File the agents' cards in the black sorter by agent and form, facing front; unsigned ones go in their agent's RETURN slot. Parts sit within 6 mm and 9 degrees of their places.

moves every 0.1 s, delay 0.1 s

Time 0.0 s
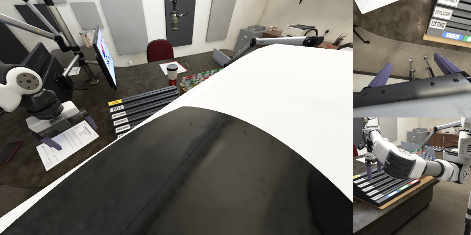C547 R406594315501600500567499574110e400551226 E452547

hold
B500499499
B501495497
B503490493
B505484489
B506479485
B507474482
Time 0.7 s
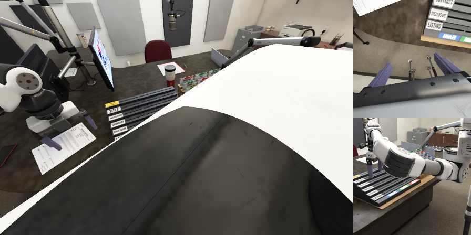C547 R406594315501600500567499574110e401551228 E452547

B508470480
B509467477
B510463474
B510460471
B511457470
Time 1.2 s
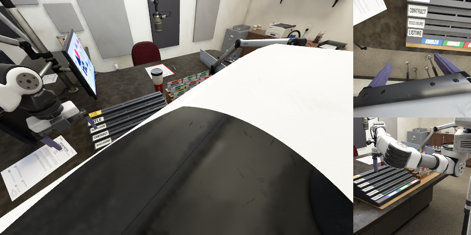C547 R406594315501600500567499574110e401551226 E452547

B511455469
B512453468
B512453467
B512453467
B512454468
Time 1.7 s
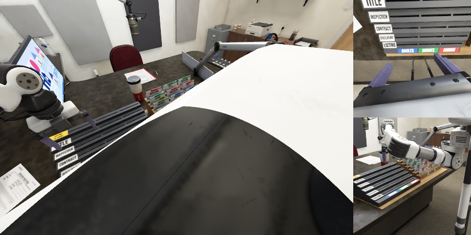C547 R406594315501600500567499574110e402550229 E452547

B512454469
B511456470
B511458471
B510462473
B509465475
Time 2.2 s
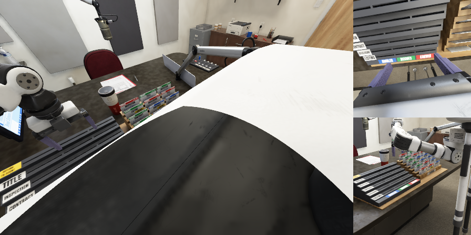C547 R406594315500600500567500574110e401550229 E452547

B508469478
B507473481
B506478484
B505483488
B504488492
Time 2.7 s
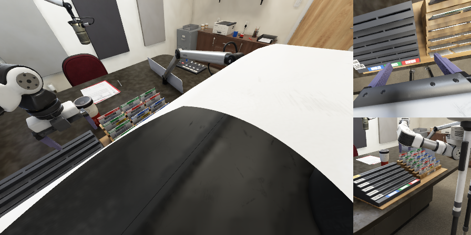C547 R406594315500600500567500574110e401550227 E452547

B502493495
hold
hold
hold
hold
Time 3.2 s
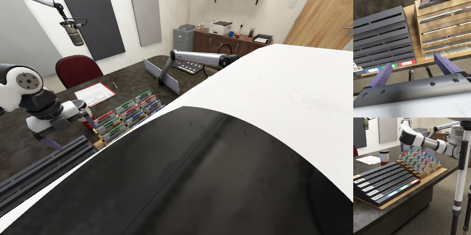C547 R406594315500600500567499574110e400550226 E452547

hold
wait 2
E506501
E528503
E560506
E596509
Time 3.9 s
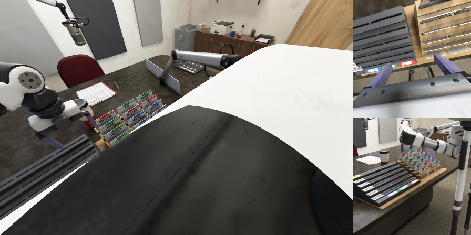C548 R408594317501600500569499573110e400550228 E453548

E623512
E636513
E633513
E613511
E579508
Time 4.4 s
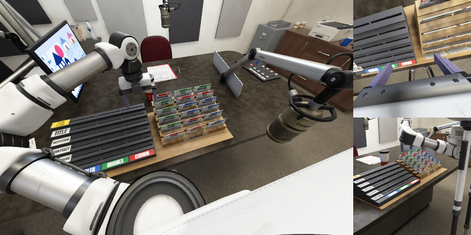C551 R466593353501600500597499524110e412550282 E486551

hold
hold
hold
hold
hold
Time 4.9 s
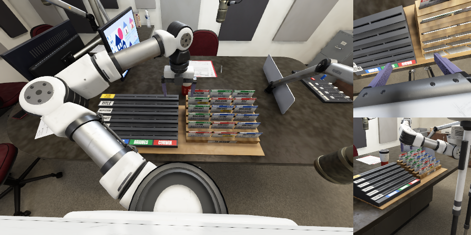C552 R500593357501600500600499497110e428549304 E502552

hold
R500500500500499500500
R503502498500492500500
R506505495500484500490
R510509492500480500500
R512511490500480500479
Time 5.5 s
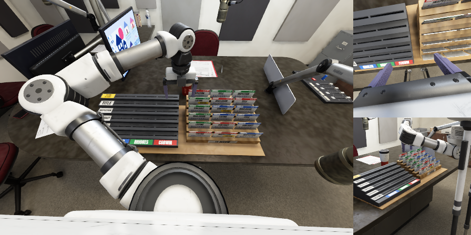C552 R502595356501600500599499514110e429548304 E502552

R514513488500480500500
R515513487500479500478
R516514487500479500500
R516515487500480500490
R516515487500480500500e504507509
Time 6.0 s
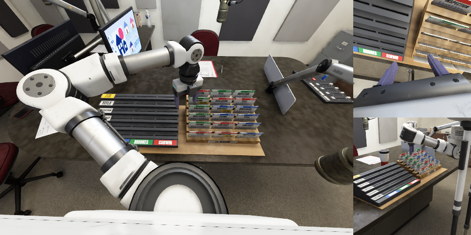C552 R510602349500600500588500548068e431545305 E502552

R516514487500479500490e503512511
R516515488500479500500
R515515488500479500489
R515515488500480500500
R515515487500480500490
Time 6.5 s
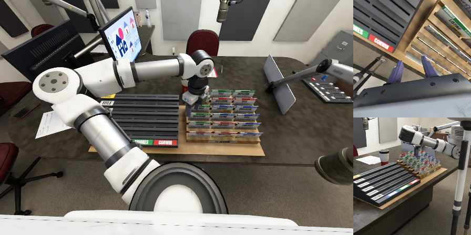C552 R517609343500600500565500576047e434547310 E502552

R515516488500480500500
R514517489501479500490e507505510
R514517489501479499500e506508510
R513519489500479499500
R512519490500479500500
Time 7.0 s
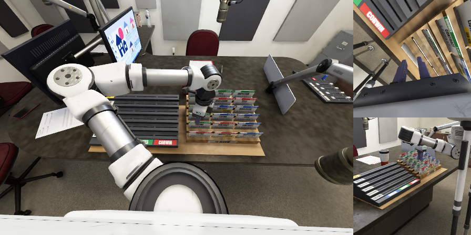C552 R524617338500600500538499593027e437547313 E502552

R510520492500480500500
R508519494500480500500
R505517496500481500500
R503512498500487500500
R501508499
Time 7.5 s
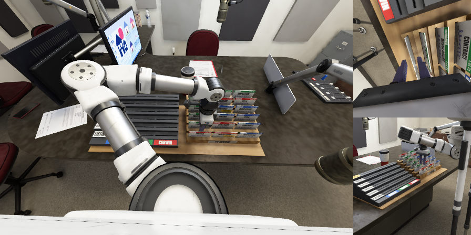C552 R528626334499600500503500600027e442547318 E502552

R500504500
hold
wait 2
R501506500500500499500
R502514500
R502520500500501499500
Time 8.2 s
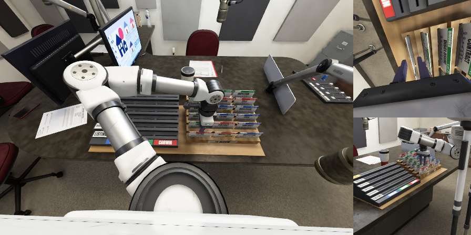C552 R528628334500600500503500600027e442548318 E502552

R501520500
R500519500
R500517500
R500513500
R500508500
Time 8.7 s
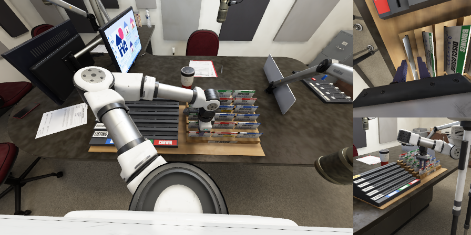C552 R529638334501600500504500600027e443553321 E502552

R500505500
R500505500500500500473
R500505500
hold
hold
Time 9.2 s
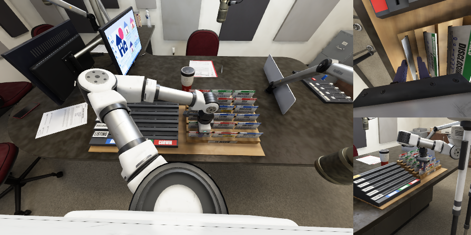C552 R529641334501600500504500600019e443555322 E502552

hold
hold
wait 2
R500490500
R500478500
R500465500
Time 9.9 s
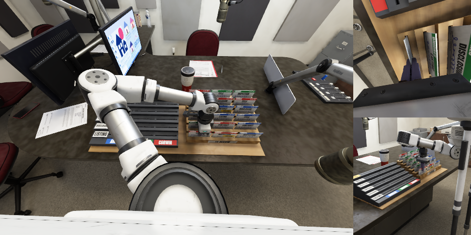C552 R529640334501600500504500600001e443554321 E502552

R497458499
R485461500
R470470500
R455485501
R446495501
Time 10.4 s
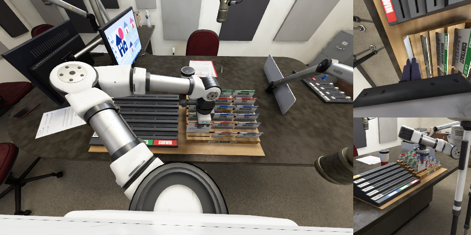C552 R523623334501600500504500600001e437546312 E502552

R442502502
R441504502
R441506502
R444508501500499501500
R457513501
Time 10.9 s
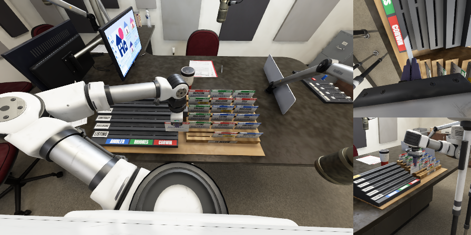C552 R495622335502600500504500600001e419550287 E502552

R473517501
R488517501
R495514501
R499509500
hold
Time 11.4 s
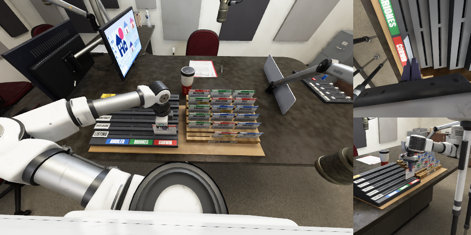C552 R482630335501600500503500600001e414554278 E502552

hold
hold
R501504500
R501509499499501499500
R501510499
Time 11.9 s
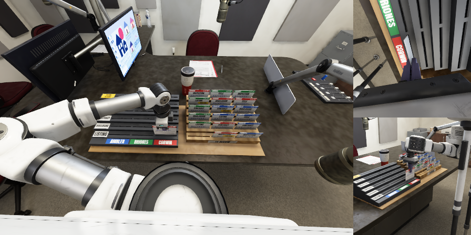C552 R482632336501600500503500600001e414555278 E502552

R500508500500500500500
R500509501
R500512500
R500514500
R500514500
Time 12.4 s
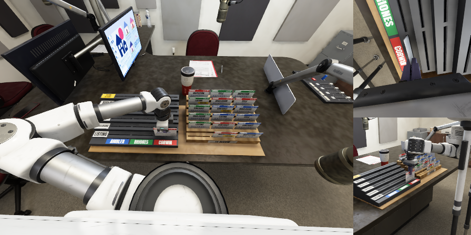C552 R482638335501600500503500600001e414558280 E502552

R501512500
R500509500
hold
hold
hold
R500501500500500500525
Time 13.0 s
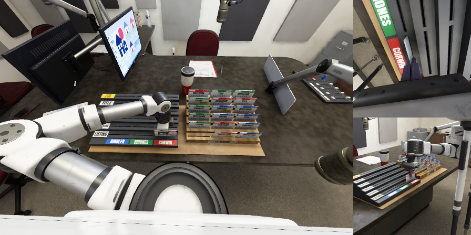C552 R483641335501600500503500600001e413560281 E502552

R500502500
hold
hold
hold
hold
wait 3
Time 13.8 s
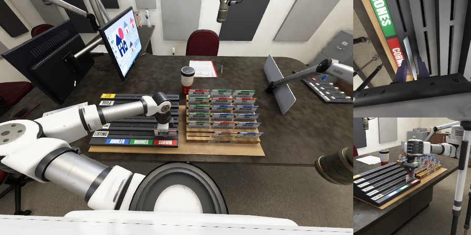C552 R483642335501600500503500600026e413560281 E502552

R500490500
R500479500
R501466500
R504459500
R516459500
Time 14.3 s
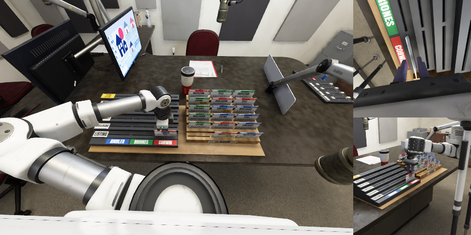C552 R483632335501600500503500600026e414556279 E502552

R529466499
R543478499
R552488499
R557497499
R557502498
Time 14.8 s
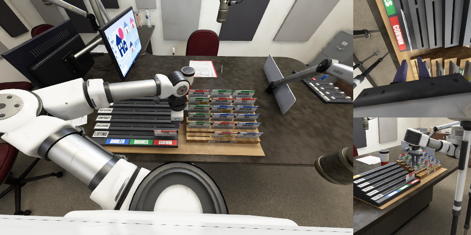C552 R504620335501600500503500600026e424546295 E502552

R556504498e532509552
R556503498e534518552
R557504499e541514550
R557504499e547503544
R557504499e550499539
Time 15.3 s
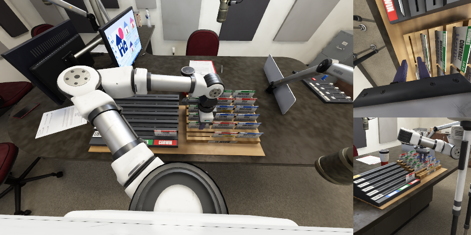C552 R530621334501600499503501600026e439550316 E502552

R556504499e552499534
R556505499e553502531
R553508498501500499500
R542512499
R526516499
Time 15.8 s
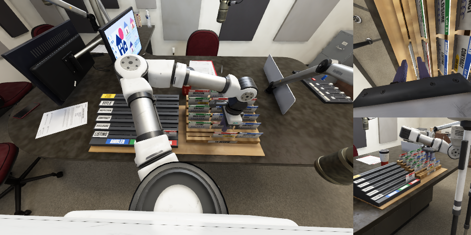C552 R557625333501600500503500600026e465551333 E502552

R512516500
R504514500
R500508501
R500503500
hold
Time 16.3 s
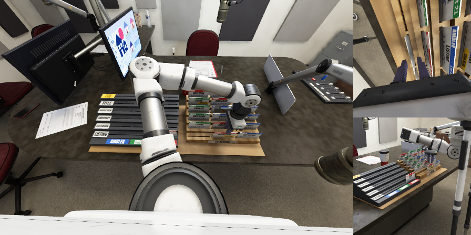C552 R562631333501600500503500600026e473554337 E502552

hold
R499509500
R499518500
R499523500
R500522501
R500517501
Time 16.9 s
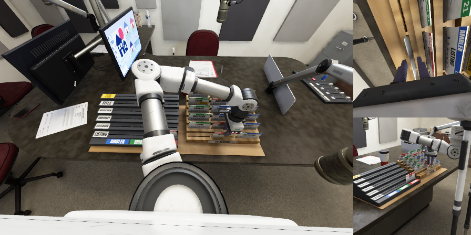C552 R562637333501600500503500600026e473557338 E502552

R500510500500500500474
R500505500
hold
hold
R500500500
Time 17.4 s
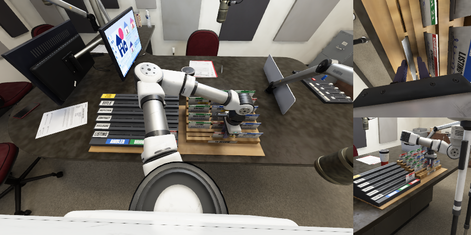C552 R562642333501600500503500600018e474559338 E502552

hold
hold
hold
hold
R500490500
R500479500
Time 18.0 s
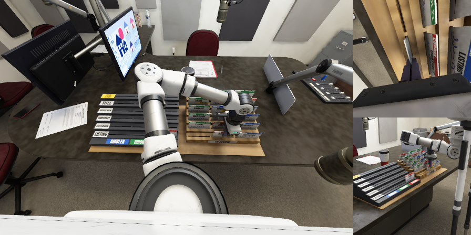C552 R562642333501600500503500600001e474559338 E502552

R500464500
R499456500
R494450504
R486449509
R475454518
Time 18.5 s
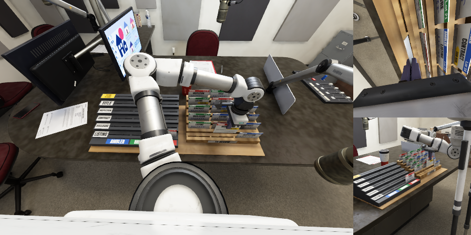C552 R559619335501600500503500600001e469548334 E502552

R467462524
R461472529
R458478531
R455484533
R454487534
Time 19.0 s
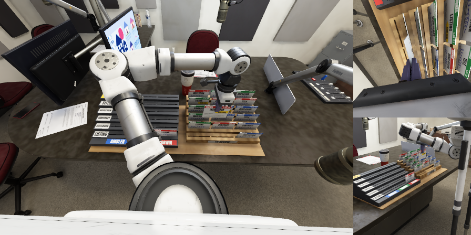C552 R540605349502600500503500600001e452545324 E502552

R454490534
R454491534500500501500
R454491534
R454491535
R454492535
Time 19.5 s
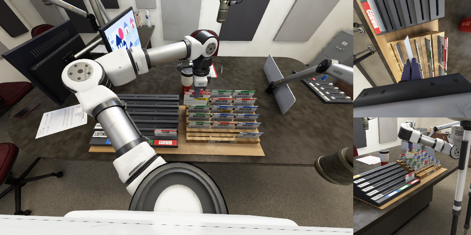C552 R519600365501600500503500600001e442547318 E502552

R454493535
R453495535
R454498534
R454504534
R458510532
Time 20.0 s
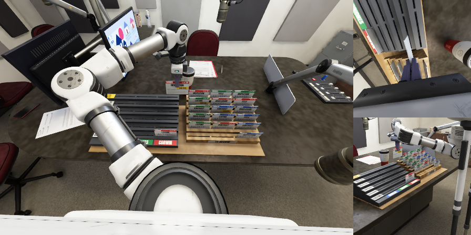C552 R493599384501600500503500600001e436550314 E502552

R469518524
R482523514
R493523506
R498518502
R501510500
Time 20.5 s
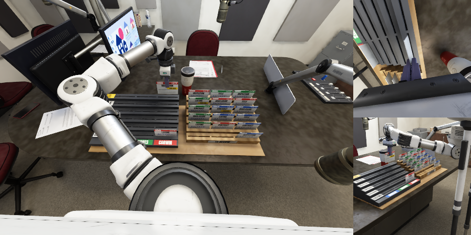C552 R484608391501600500503500600001e435555315 E502552

hold
hold
hold
R497501500500500499500
R495503500
R496506500
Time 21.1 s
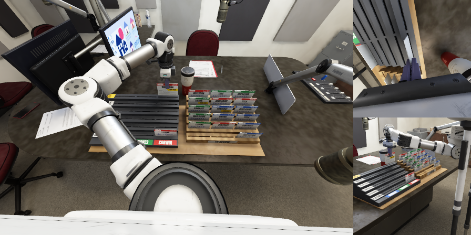C552 R484609390501600500503500600001e435557315 E502552

R499507500
R500507500
R500507500
R500509500
R500512500
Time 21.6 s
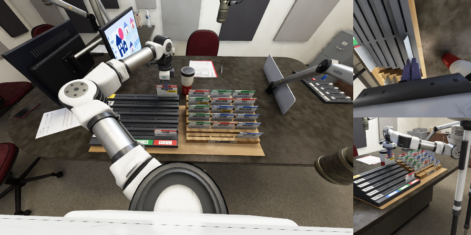C552 R483613390501600500503500600001e434559314 E502552

R500514500
R500514500
R500512500
R500509500
hold
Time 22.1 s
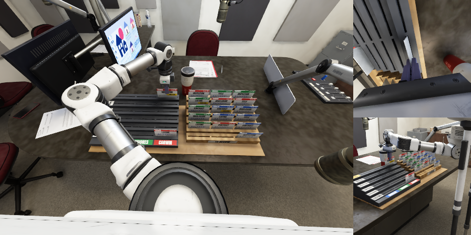C552 R483619390501600500503500600001e433561314 E502552

hold
R500501500
hold
hold
R499501500500500500525
R499502500
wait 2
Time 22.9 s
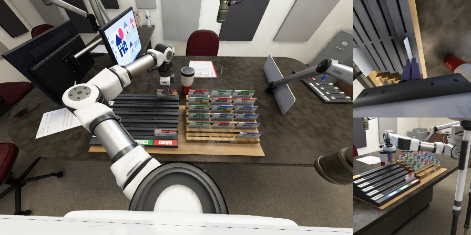C552 R483620390501600500503500600009e433562315 E502552

hold
hold
hold
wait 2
R501490500
R501478500
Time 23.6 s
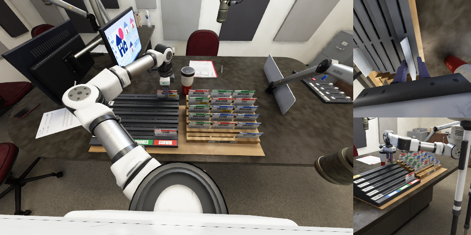C552 R483620390501600500503500600026e433562314 E502552

R501464500
R502459498
R512463493
R525474487
R539490480
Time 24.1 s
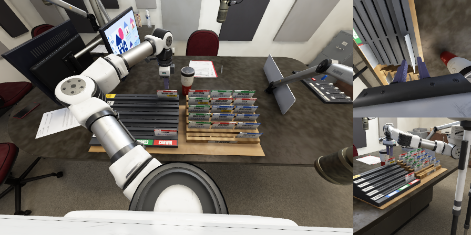C552 R484605390501600500503500600026e435554314 E502552

R547502476
R550509473
R550511474
R551512473
R551512474
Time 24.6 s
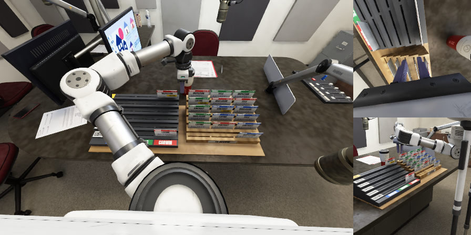C552 R509605377501600500503500600026e441552319 E502552

R551511474
R550511474
R551511473
R551512473
R551511474
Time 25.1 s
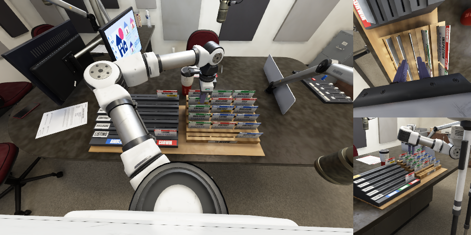C552 R532610365501600500503500600026e450551326 E502552

R550511474
R551511474
R551512474
R551511474
R550511473
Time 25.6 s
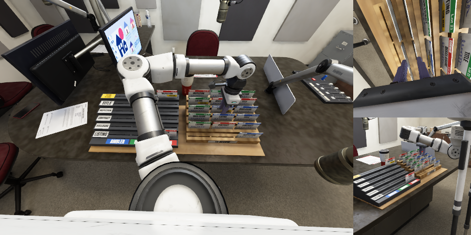C552 R558616352501600500503500600026e469551335 E502552

R551511473e547507512
R551511474
R551513474
R548514475
R537518481
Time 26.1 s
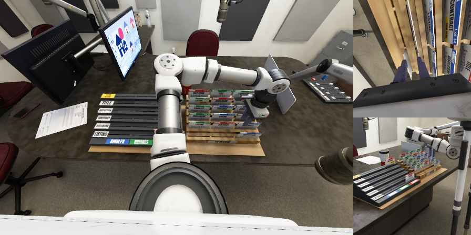C552 R583621338501600500503500600026e493554340 E502552

R523519488
R510519495
R504515498
R500509501
hold
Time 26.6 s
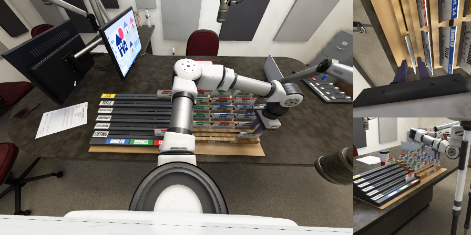C552 R595630332501600500503500600026e505558341 E502552

hold
hold
R500509500
R500517500
R500523500
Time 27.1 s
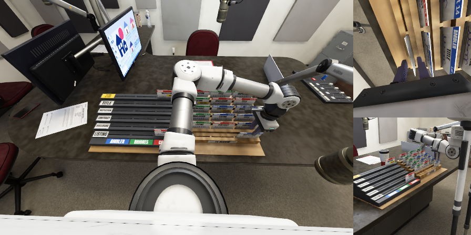C552 R594634332501600500503500600026e505560342 E502552

R501522501
R500517500
R500510500500500500474
R500505500
hold
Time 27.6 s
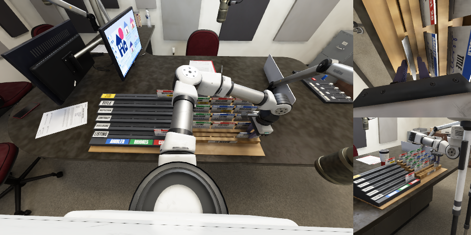C552 R594642332501600500503500600026e506563342 E502552

hold
R500500500
hold
hold
hold
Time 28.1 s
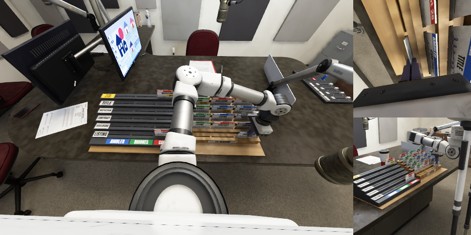C552 R594642333501600500503500600001e506564342 E502552

hold
R500490500
R500477500
R499462500
R496454500
R486451502
R473453505
